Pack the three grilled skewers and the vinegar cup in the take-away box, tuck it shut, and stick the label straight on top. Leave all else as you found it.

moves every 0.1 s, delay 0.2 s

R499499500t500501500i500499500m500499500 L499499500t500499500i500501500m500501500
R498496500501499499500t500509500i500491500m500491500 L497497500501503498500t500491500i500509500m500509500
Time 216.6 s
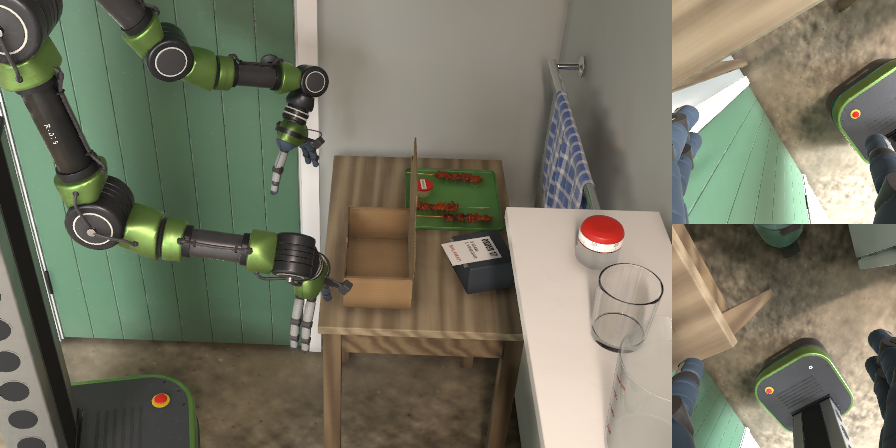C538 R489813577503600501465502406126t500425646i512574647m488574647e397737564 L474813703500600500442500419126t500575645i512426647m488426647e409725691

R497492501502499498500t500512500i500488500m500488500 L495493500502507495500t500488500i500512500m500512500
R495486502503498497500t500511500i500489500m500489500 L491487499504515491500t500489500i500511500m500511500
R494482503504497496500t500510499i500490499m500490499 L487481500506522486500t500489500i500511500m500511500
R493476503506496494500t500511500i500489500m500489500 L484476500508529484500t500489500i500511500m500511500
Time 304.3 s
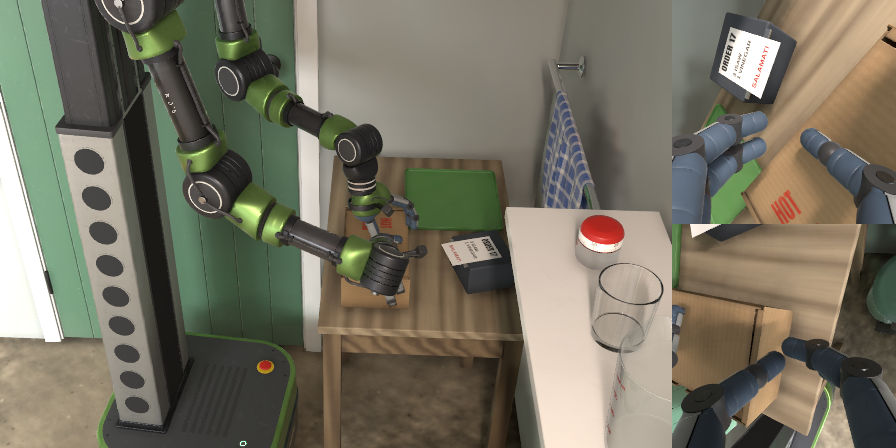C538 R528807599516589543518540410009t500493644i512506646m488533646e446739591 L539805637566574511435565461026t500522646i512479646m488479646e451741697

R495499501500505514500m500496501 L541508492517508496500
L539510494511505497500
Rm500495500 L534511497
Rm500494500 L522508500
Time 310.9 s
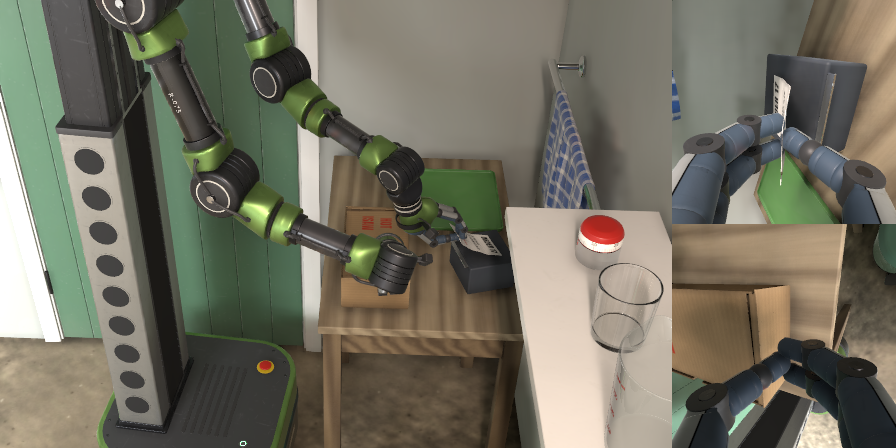C538 R526808599502591542504542410000t500496644i512504646m488506646e448738590 L566804635578559519442580486000t500506644i512492646m488494646e470733682

L468468505501506496500
L448478508500509496500
L436488510500512495500
L429496512500514494500
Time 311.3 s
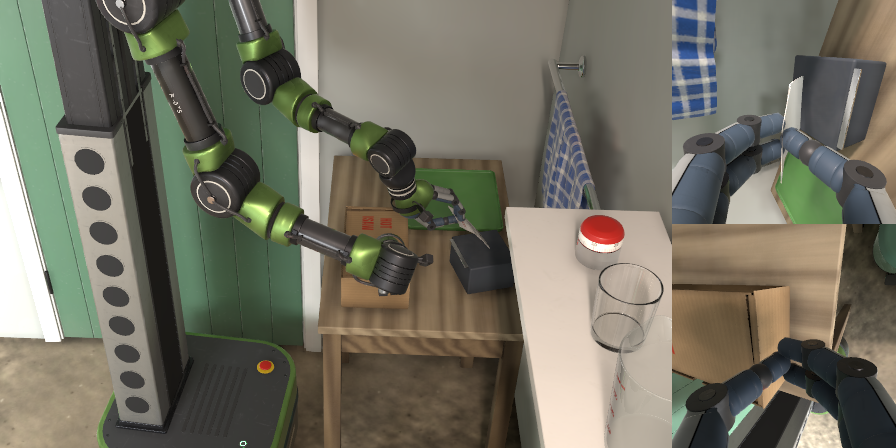C538 R526808599502590543504542410000t500496644i512504646m488506646e448738590 L559792636582555516446584490000t500506644i512492646m488494646e460738689

L426500512501514494500
L426503512501514494500
L430505511501512495500
L441508508
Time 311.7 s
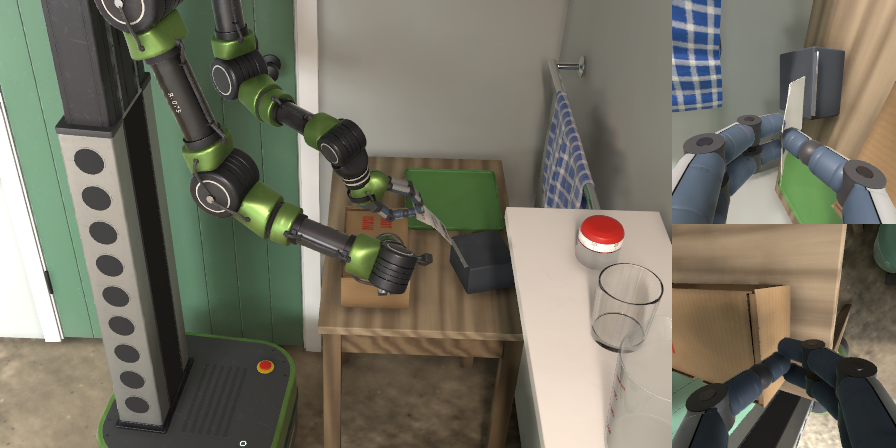C538 R526807599502590543504542410000t500496644i512504646m488506646e449738590 L539791639586550505450587497000t500506644i512492646m488494646e446743701

L455509505500504498500
L473507502
hold
L495501501
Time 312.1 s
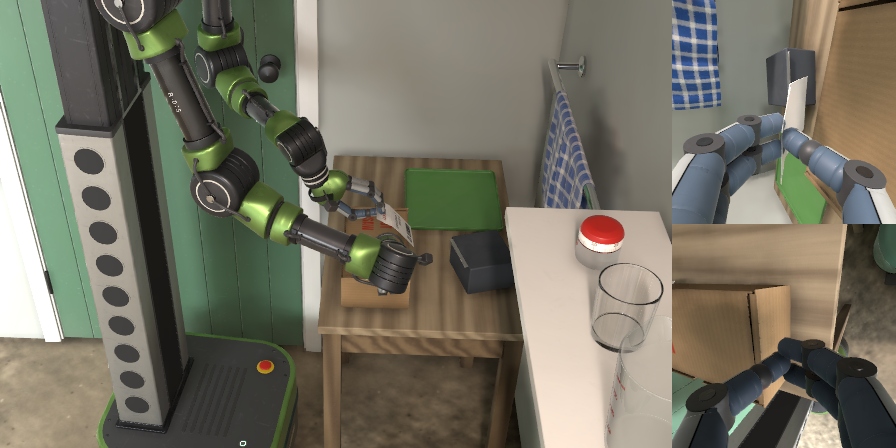C538 R526807599502591542504542409000t500496644i512504646m488506646e449738590 L521793641588547497453588502000t500506644i512492646m488494646e434743715

L498500501t500495498i500507496
hold
hold
L496505500503502501500
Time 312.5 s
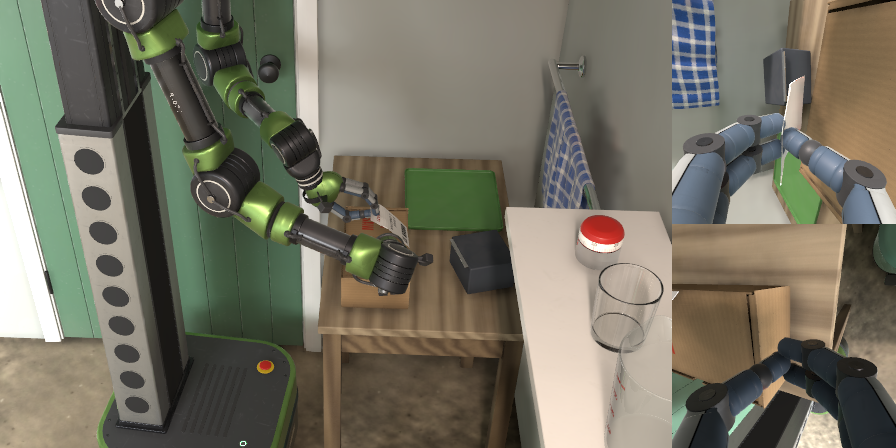C538 R526808599502591542504542409000t500496644i512504646m488506646e449738590 L519794641588547497453588502000t500506644i512492646m488494646e433743716

R499499502 L493510499505504502500
R501499509 L489513498505504504500
R502498519 L486514499503503505500
R505497535 L485515500501501507500
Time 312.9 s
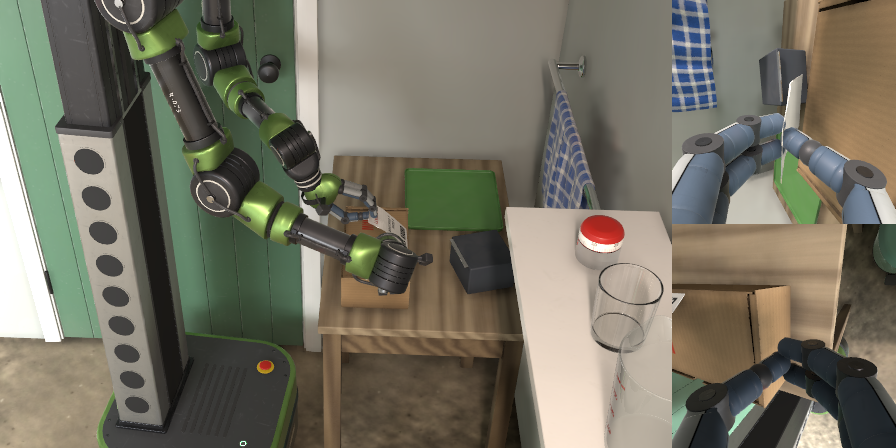C538 R526807600502591542504542409000t500496644i512504646m488506646e449738590 L517797641587548496452587507000t500506644i512492645m488494646e434743716

R507496548 L485517502500500508500
R508495559 L486519502500500509500
R509495563500500500500 L489520501500500509500
R509496564 L492519500500500508500
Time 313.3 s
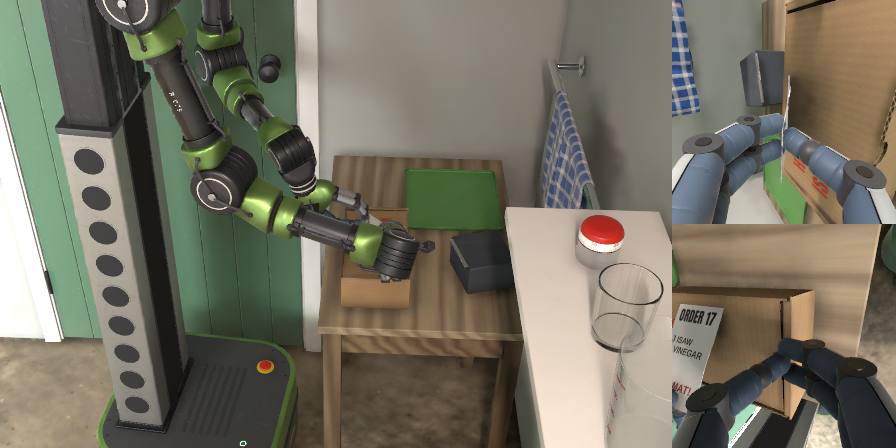C538 R529807613502591542504542409000t500496644i512504646m488506646e448739594 L513802641583556496445583508000t500506644i512492645m488494646e434743716

R508499562 L495517500500500507500
R504507556 L497513500500500506500
R501515546 L498510501
R499518531 L498506501500500503500
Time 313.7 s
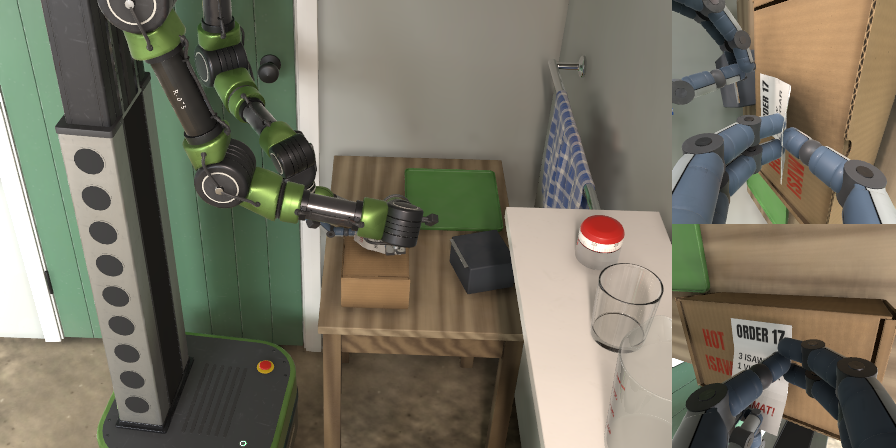C538 R531807633502591542504542409000t500496644i512504646m488506646e448739599 L511808641578562496438578508000t500506644i512492645m488494646e435743715

R499518518
R498516508 Li500507497m500510495
R498514503
R498510501
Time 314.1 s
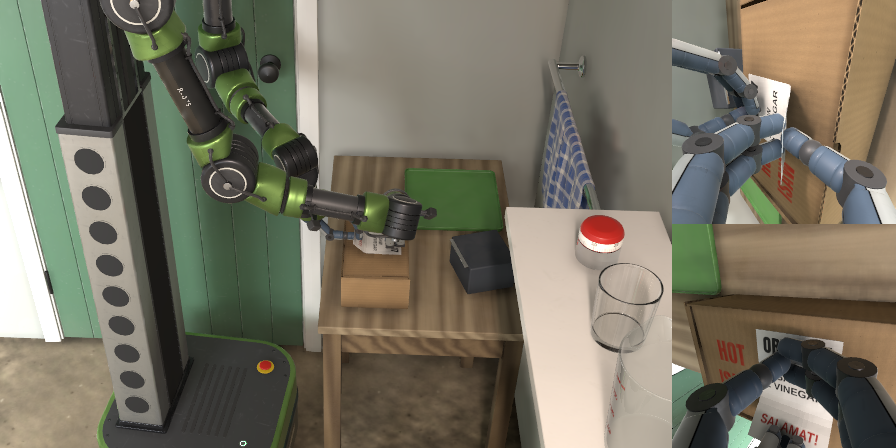C538 R532812641502591542504542409000t500496644i512504646m488506646e450739601 L510810641577564496436577508000t500506644i512492645m488494646e435743714

R498509501t500501499
Rt500501499i500502501
hold
Rm500504502
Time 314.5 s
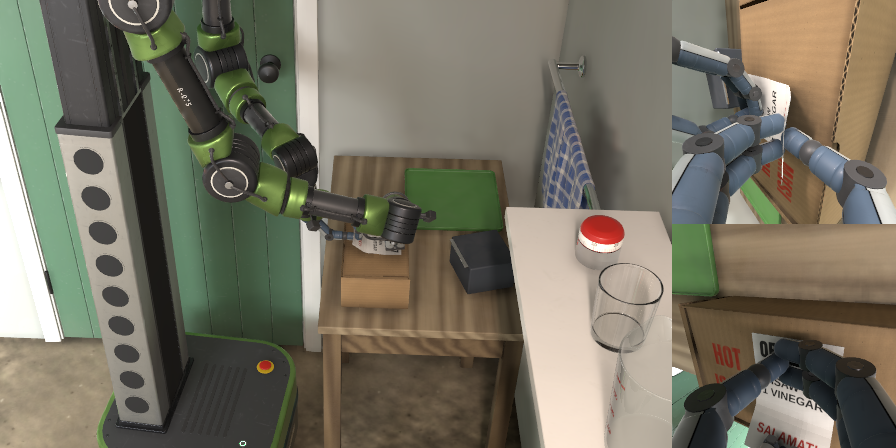C538 R532813641503591542504542410000t500495644i512501644m488502644e451738601 L510810641577564496436577508000t500506644i512493645m488494646e435743714

Rt500501500
L500499500t500498499i500503499m500505498
L500498500t500499500i500501500m500501500
L499497500t500501500i500498500m500498500
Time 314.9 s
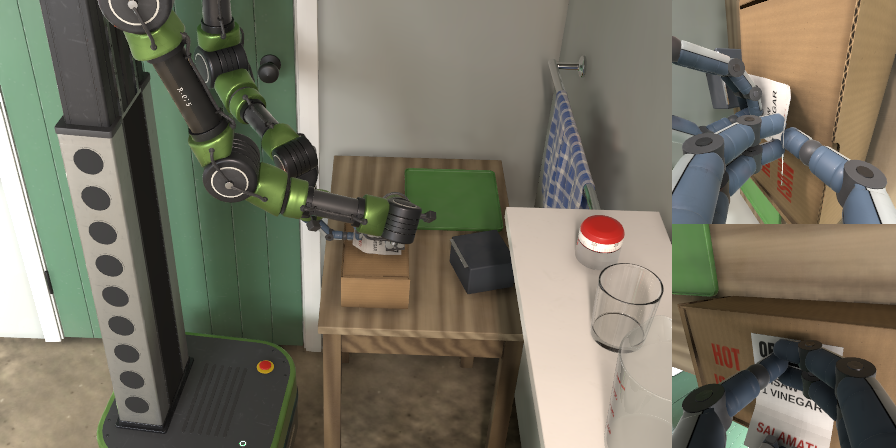C538 R532813641503591542504542409000t500494644i512501644m488502643e451738601 L510810641577564496436577508000t500507644i512493645m488494646e435743714

Ri500504502 L499496500t500503500i500497500m500497500
L498497501t500504500i500496500m500496500
Rt500501499 L498497501t500507500i500495500m500494500
L497498501t500507500m500494500
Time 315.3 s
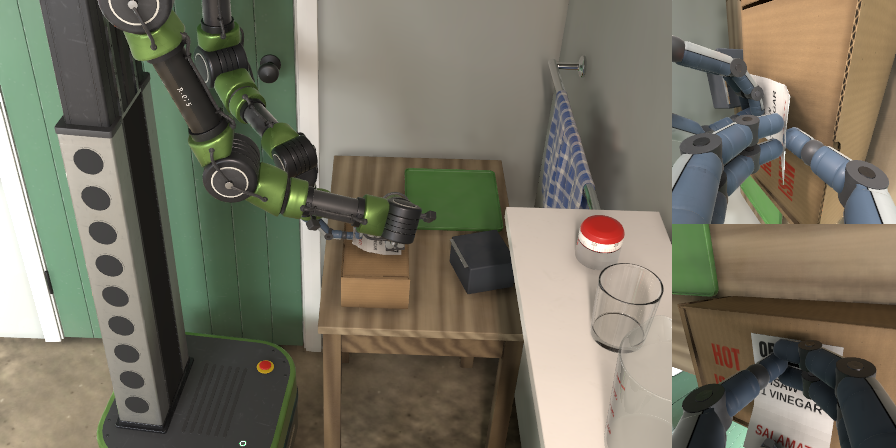C538 R532813641503591542504542409000t500494644i512501644m488502643e451738601 L510809641577564496436577508000t500509644i512491646m488492646e435743714

L496498501t500507501i500497501
L495498501t500505501
Rt500501500 L494498501
L494498501
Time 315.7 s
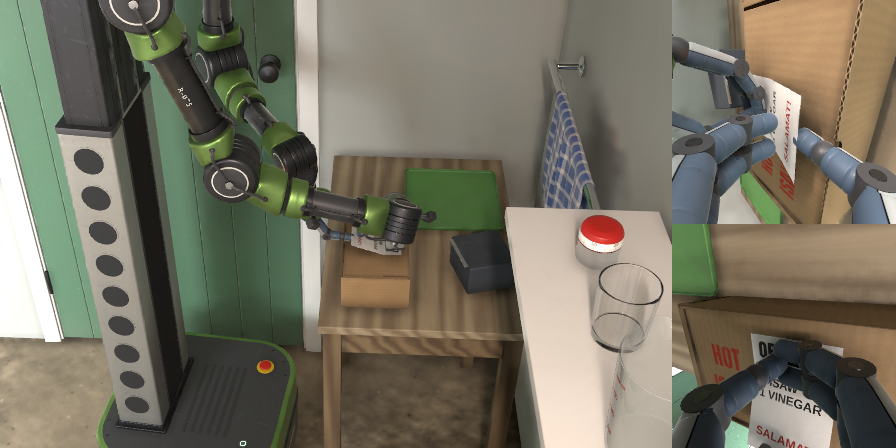C538 R532813641502591542504542409000t500494644i512501644m488502643e451738601 L510809641577564496436577508015t500518646i512486646m488486646e435743715

Rt500501500i500505503 L493498501
Rt500501500m500505503 L493498502t500500499
Rt500500499 L493498502
L493498502t500499499
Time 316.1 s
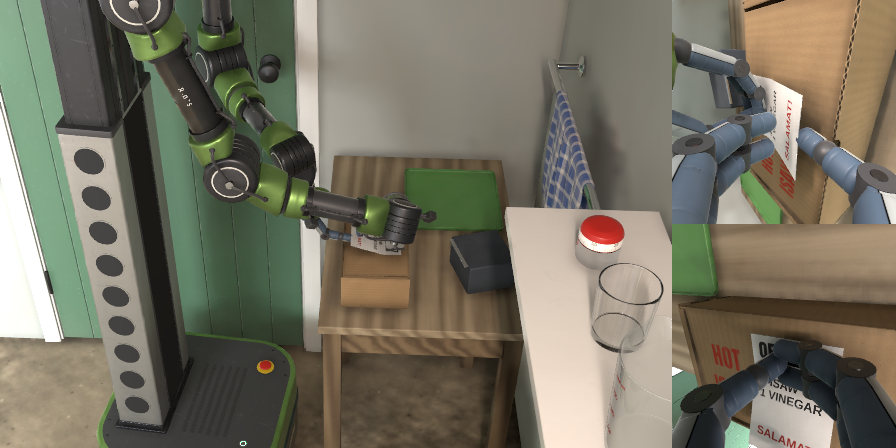C538 R532813641502591542504542409000t500494644i512500644m488501643e451738601 L509808641577564496437577508016t500519646i512485647m488486646e434743715

L493497501t500499499
Ri500506503
Rt500501500m500506503 L494498501t500498499
hold
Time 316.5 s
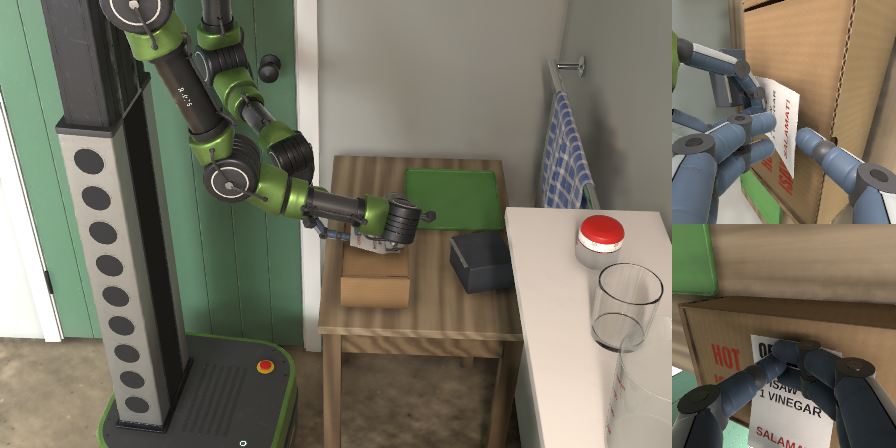C538 R532814641502590542504542410000t500493643i512500643m488501643e451738601 L508808641577564496436577508015t500518646i512485647m488486646e434743716

Lt500499500
hold
Ri500507503
Rt500500501
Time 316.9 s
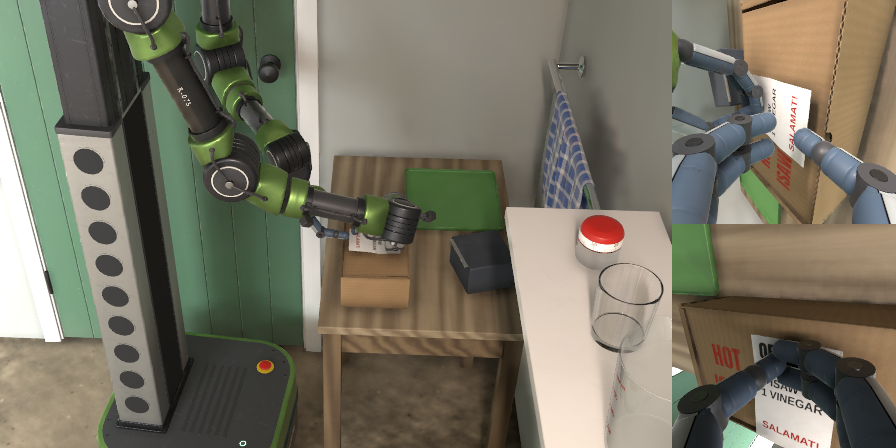C538 R532813641502590543504542410000t500493643i512500643m488501643e451738601 L507807641577564496436577508014t500516645i512485647m488486646e434743716

Rt500500501
Rt500501500 L501500500
Rt500500499
hold
